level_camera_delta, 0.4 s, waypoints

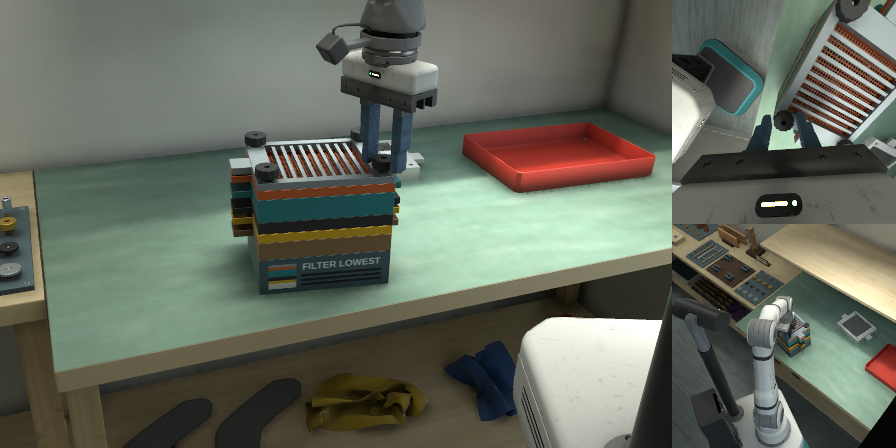R 68 326 841, 1 100 0, -71 0 71, 35. Camera 1302, 1 45 90, 100 -3 0

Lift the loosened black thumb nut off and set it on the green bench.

R500500500500607500500
